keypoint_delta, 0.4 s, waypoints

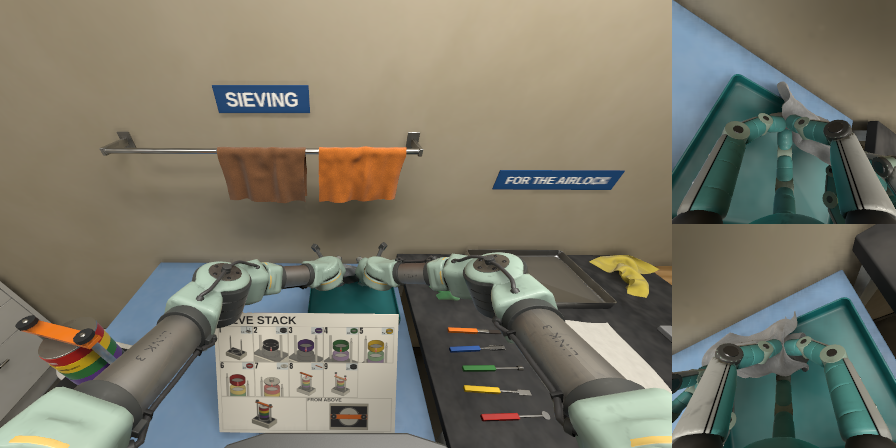R 105 655 607, -5 72 70, 55 60 -58, 3, tips 0 -11 143, 8 4 143, -9 4 143. L -9 654 608, 8 71 70, 45 -65 61, 3, tips 0 11 144, 6 -3 143, -9 -4 144. Base. Head 0 36. Camera 1555, 0 59 81, 100 0 0

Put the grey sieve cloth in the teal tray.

R501517470501546444496534444t500510495i486492491m515491490 L500517469497546446501533446t500487493i485508490m518509488 B500500500 E500499
